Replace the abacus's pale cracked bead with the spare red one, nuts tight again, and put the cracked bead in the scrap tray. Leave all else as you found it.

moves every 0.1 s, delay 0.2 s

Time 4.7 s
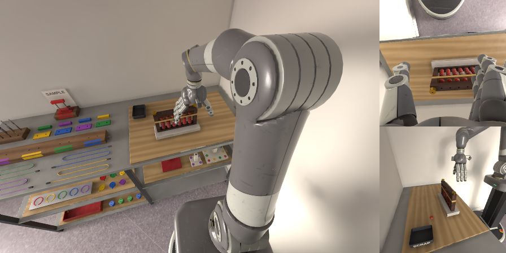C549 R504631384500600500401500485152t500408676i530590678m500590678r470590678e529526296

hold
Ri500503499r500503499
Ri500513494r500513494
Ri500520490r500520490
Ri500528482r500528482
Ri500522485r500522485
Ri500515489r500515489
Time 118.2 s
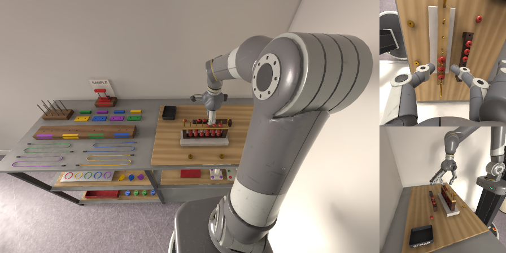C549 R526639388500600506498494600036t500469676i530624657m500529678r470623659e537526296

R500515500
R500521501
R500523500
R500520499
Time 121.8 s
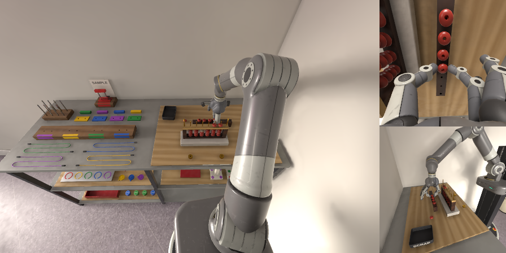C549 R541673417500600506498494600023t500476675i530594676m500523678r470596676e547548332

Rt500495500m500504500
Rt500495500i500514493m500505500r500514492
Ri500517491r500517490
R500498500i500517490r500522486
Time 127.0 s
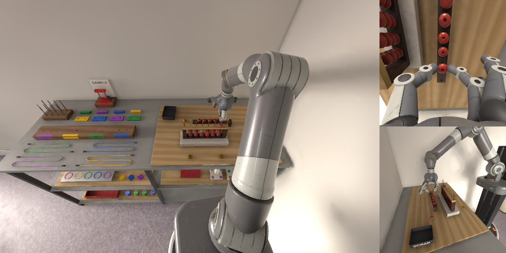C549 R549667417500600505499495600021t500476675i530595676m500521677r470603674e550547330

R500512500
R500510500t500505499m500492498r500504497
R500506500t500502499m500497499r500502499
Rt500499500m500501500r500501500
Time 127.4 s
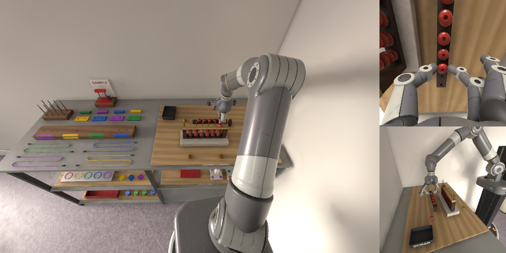C549 R549672417500600505498495600022t500476675i530595676m500521678r470602674e550548332

Rt500498500m500502500
R500500500t500497500m500503500
Rt500495500m500504500r500499500
Rt500495500i500514493m500505500r500511493
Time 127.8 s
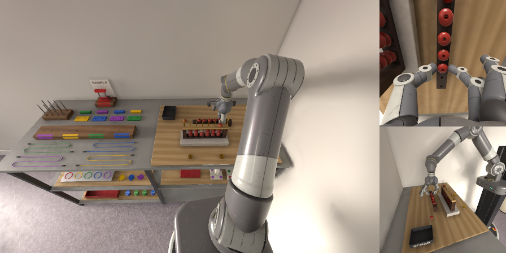C549 R549673418500600506498494600026t500474676i530595676m500524678r470603674e550548332

Ri500517491r500514491
R500498500i500517490r500514491
R500489500i500516489r500508494
R500478499i500514490m500501500r500506495
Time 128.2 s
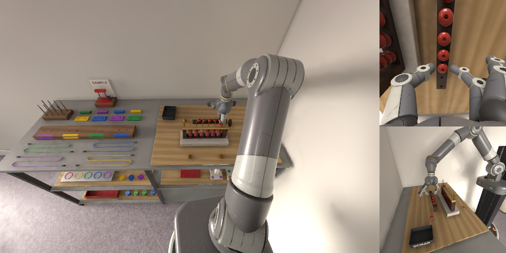C549 R549672417500600506498494600035t500469676i530612667m500528678r470615665e550548332

R499463495i500510492r500508493
R498451492i500505496r500505495e498480476
R497445488i500502498
R497446485i500504496r500505496
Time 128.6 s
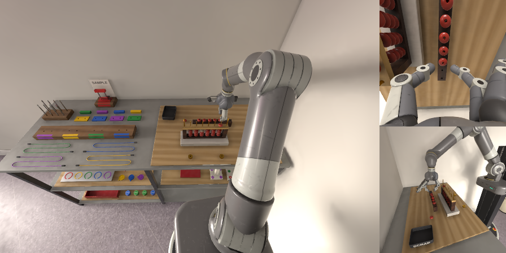C549 R549657416500600506498494600036t500469676i530622660m500529678r470620662e549542324

R494456478i500503497
R492469469i500504497
R491487459r500505496
R491500455i500502498
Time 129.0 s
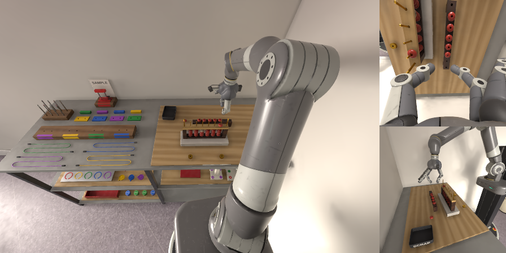C549 R547638406500600506498494600036t500469676i530622659m500529678r470622660e546532310

R492506461r500502498
R494505473
R497503487
hold
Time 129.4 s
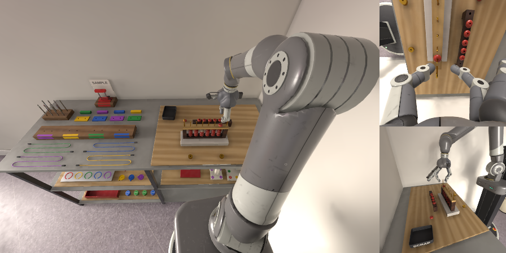C549 R543639389500600506498494600036t500469676i530625657m500529678r470625657e542526296

hold
R500500500
hold
hold
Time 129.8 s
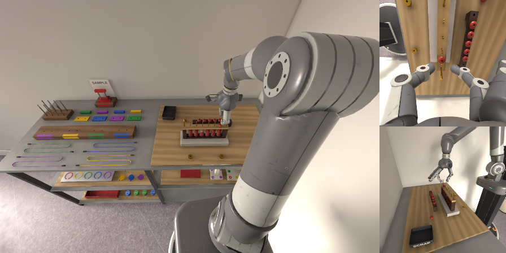C549 R543639388500600506498494600036t500469676i530625657m500529678r470625657e541526296

hold
R500508500
R500516500
R500521500
R500523500
R500520500
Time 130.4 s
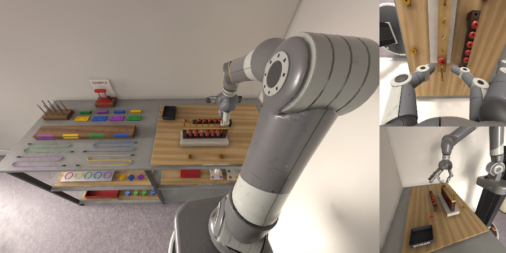C549 R543644388500600506498494600036t500469676i530625657m500529678r470625657e542527299

R500515500t500504500m500496500
R500508499t500507500m500493500
R500503500t500503500i500498501m500495499r500498502
Rt500502500i500500499m500498500r500499500
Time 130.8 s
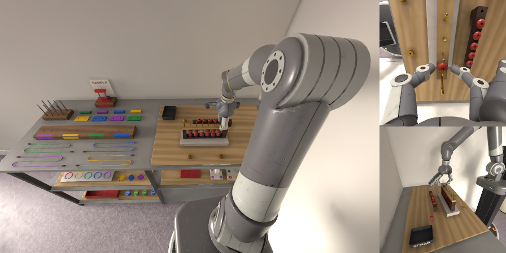C549 R543652388500600505498495600033t500470676i530625657m500527678r470625657e543529302

R500500500t500504500i500501499m500496500r500500499
Rr500501499
Rt500504500m500496500
Rt500501500i500499501m500497499r500500501
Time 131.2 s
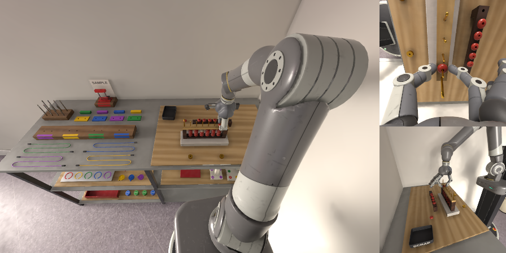C549 R543652388500600506498494600024t500475676i530625656m500523678r470624657e543529302

Rt500503498i500495504m500493497r500495505
R500498500t500506497i500493506m500488495r500493506
R500490500i500493506m500489496r500492506
R500479500t500508498i500492506r500492506
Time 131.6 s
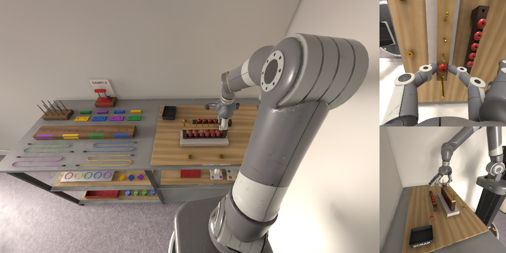C549 R543652388500600506498494600022t500475676i530623658m500521678r470623659e543529302

R500470500i500492506r500492506
R501467503i500492506r500492505
R508470516t500507498i500492505r500492505
R516477531i500492505r500492505
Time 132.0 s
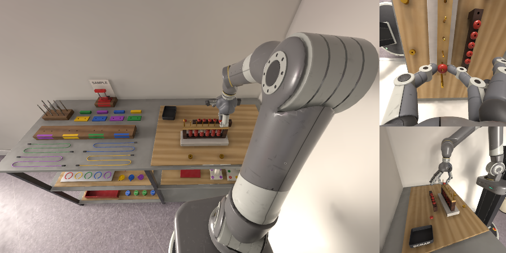C549 R543642389500600506498494600021t500476675i530613666m500521677r470613666e541526297

R521488542i500492505r500492505
R523499545i500492505r500492505
R519516537i500492504r500493504
R514532528e515520531
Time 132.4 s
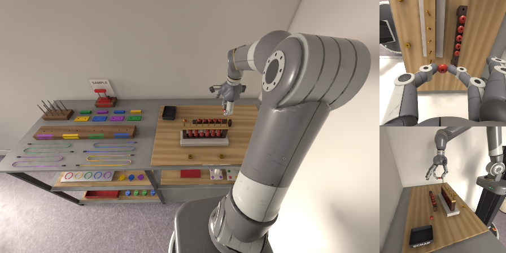C549 R550633403500600505498495600021t500476675i530604672m500521677r470603672e546532309

R510545520i500496502
R507554514i500496502
R505555510
R504549508
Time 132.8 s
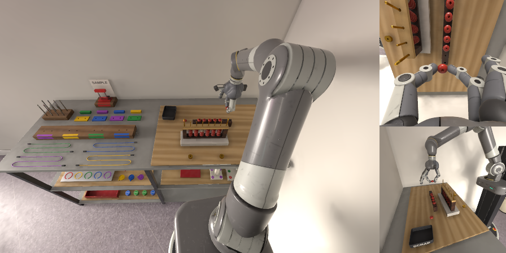C549 R556649415500600505498495600021t500476675i530597675m500521677r470598675e552541323

R502533505
R500518501
R500511499
R500511499
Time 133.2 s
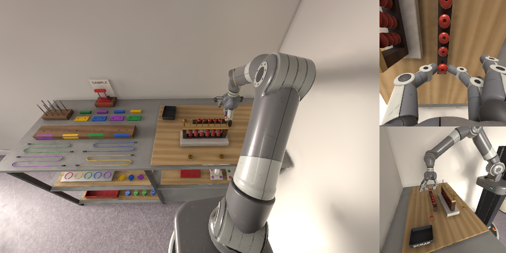C549 R558667418500600505498495600021t500476675i530594677m500521677r470598675e554547329

R500512501
R500510500t500505498m500492498r500499500
R500506500t500502499m500497499
Rt500499500m500501500r500501500
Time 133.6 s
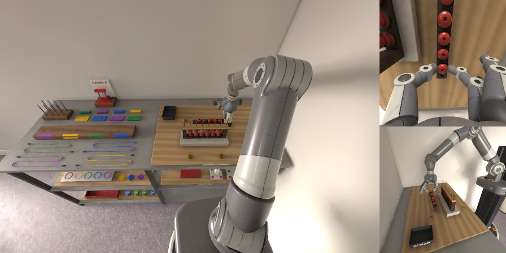C549 R558672418500600505498495600021t500476675i530594677m500521677r470598675e554549331

Rt500498500m500502500r500501500
Rt500496500m500503500
Rt500495500m500504500
Rt500495500i500515492m500505500r500513492
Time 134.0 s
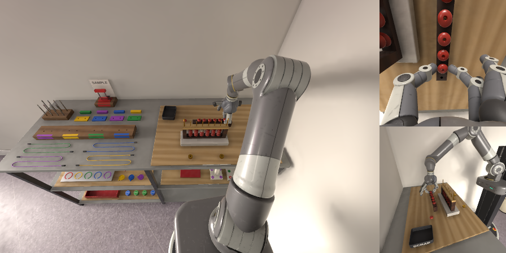C549 R558673418500600506498494600026t500474675i530594677m500523678r470598675e554549332

Ri500517491r500519488
R500499500i500517490r500520487
R500493500i500516489r500514490
R500484500i500513490r500509493
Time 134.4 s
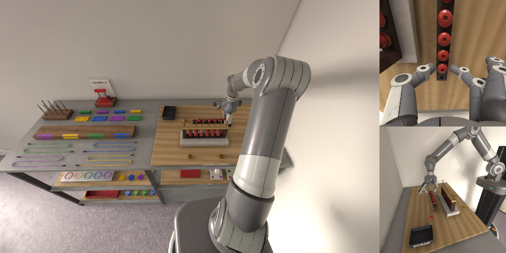C549 R558672418500600506498494600035t500469676i530611668m500528678r470617664e554549332

R500472500i500510491m500501500r500505495
R500462500i500506495r500503497
R499456499r500504496
R497454497r500505496
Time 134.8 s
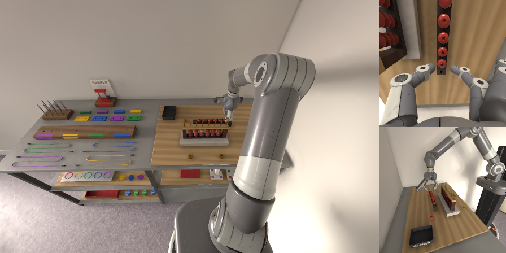C549 R558661418500600506499494600036t500469676i530623658m500529678r470620661e553545327

R489457491
R481461485r500504496
R477466482r500501499
R478471483
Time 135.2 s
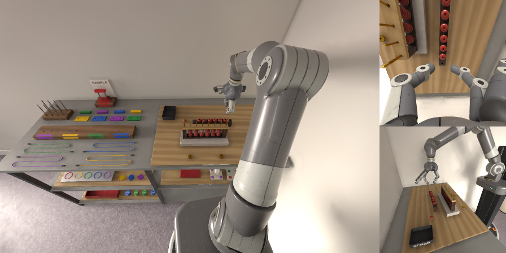C549 R553642414500600506498494600036t500469676i530625657m500529678r470624657e548537318

R483479487
R489486491
R495493496
hold
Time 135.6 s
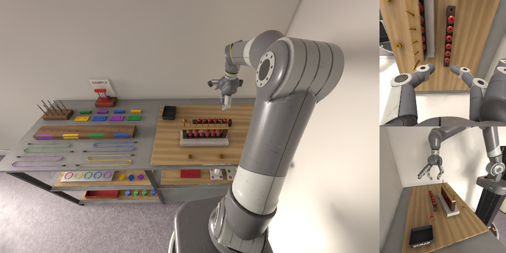C549 R546632408500600506498494600037t500469676i530624657m500529678r470624657e544532310

hold
hold
hold
Rt500497501i500499501m500503501r500499501
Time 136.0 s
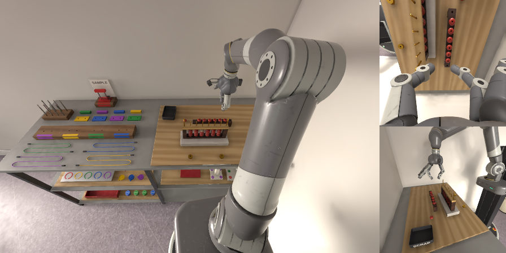C549 R545631407500600506498494600037t500469676i530624657m500529678r470624657e544532310

Rt500482506i500491508m500518505r500491508
Rt500460506i500479515m500533505r500479515
Rt500446500i500476516m500551500r500476516
Rt500456497i500475514m500546496r500474514
Ri500483508
Rt500484495i500490504
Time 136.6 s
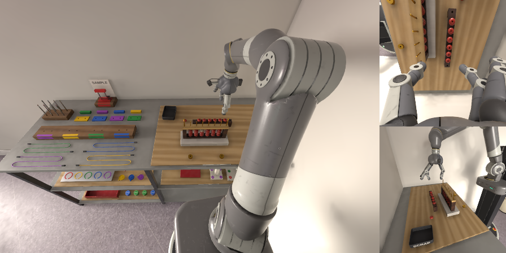C549 R545631408500600506498494600117t500429682i530604672m500570683r470600675e544532310

hold
Rt500496498m500501499
R497500497t500506499i500492500m500492500r500492500
R492501493t500511500i500488500m500488500r500488500
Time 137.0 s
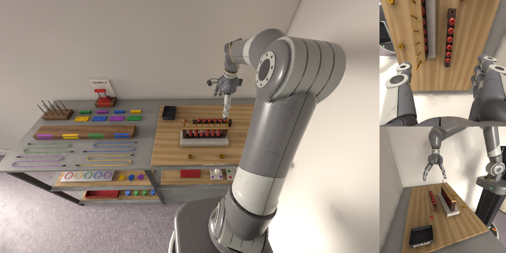C549 R545631408500600506498494600152t500408677i530590678m500590679r470590678e544532310

R485503487t500511500i500489500m500489500r500489500
R478505481t500509499i500489499m500490499r500490499
R472505477t500507499i500489499m500490499r500490499
R467506473t500506499i500489499m500490499r500489499
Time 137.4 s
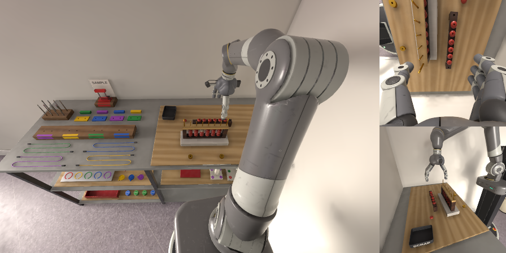C549 R539633402500600506498494600133t500420677i530577678m500577679r470577679e542530305

R467506473t500506500i500488500m500489500r500488500
R470506475t500507499i500487500m500488500r500487500
R478507482t500508499i500487500m500488500r500487500
R488509490t500509499i500487500m500488500r500488500
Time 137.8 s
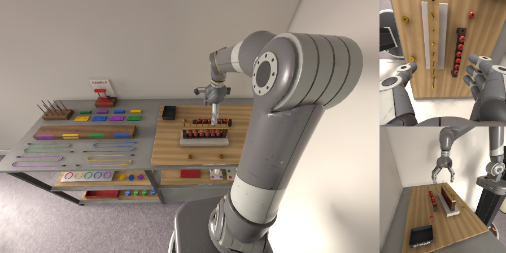C549 R525636391500600506498494600112t500427676i530562678m500563678r470562678e537526297

R495508496t500509500i500487500m500488500r500488500
R499505499t500510500i500487500m500488500r500488500
Rt500511500i500488500m500488500r500488500
Rt500512500i500488500m500488500r500488500
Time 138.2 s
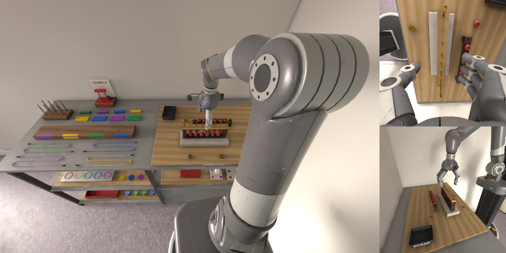C549 R521639388500600506498494600092t500435676i530548678m500551678r470550678e536526296

Rt500511500i500489500m500488500r500488500
Rt500512500i500496500m500490500r500495500
Rt500512500i500496500m500495500r500495500
Rt500512500m500496500r500497500
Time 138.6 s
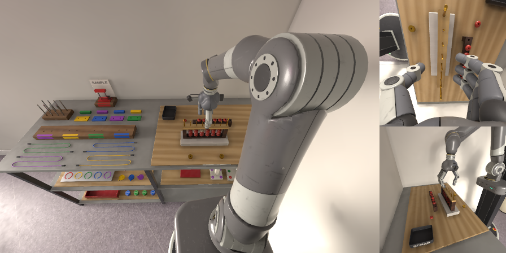C549 R522639388500600506498494600062t500449676i530534678m500535678r470535678e536526296

Rt500512500
Rt500501500r500499500
Rt500503500i500497500m500497500r500497500
Rt500505500i500499500m500499500r500499500
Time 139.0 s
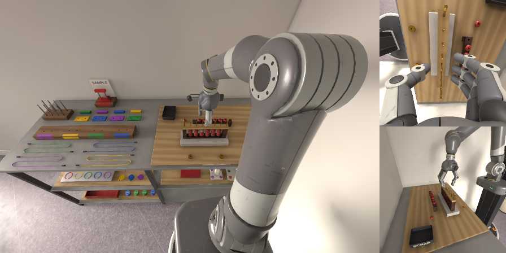C549 R522639388500600506498494600047t500461676i530532678m500532678r470532678e536526296

Rt500504500m500499500
Rm500501500
Rt500501500
Rt500504499i500498500m500499500r500498500
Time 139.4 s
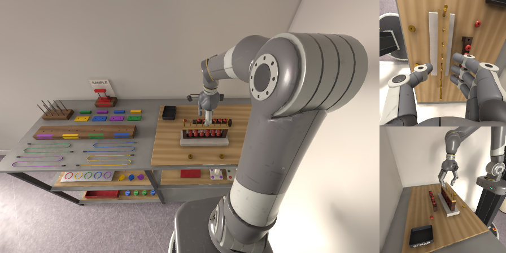C549 R522639388500600506498494600042t500465676i530530678m500531678r470530678e536526296

Rt500501500i500500501m500500499r500499500
R500503500t500504499i500499500m500498500r500498500
R500510500t500501500i500501500m500501500r500502500
R500518500i500501500
R500524500e505504512
R500525500
R501521500
